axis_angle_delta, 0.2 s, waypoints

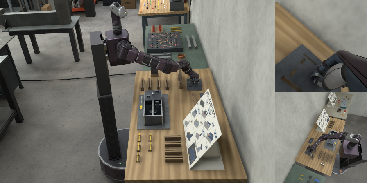R 618 -55 23, 0 1 -100, 95 -30 0, 0, tips 13 31 104, 21 44 106, 5 44 104, -8 34 54, -18 33 48. Base. Camera -87 -1866 1246, 11 82 -56, 98 -18 -7

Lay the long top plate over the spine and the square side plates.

position: 0.1 0.0 0.1; thumb: 0.7 4.4 -3.1; index: -0.7 -2.3 -1.4; middle: -0.2 -1.8 -1.2; ring: 0.0 0.0 -0.3; little: 0.1 0.0 -0.2
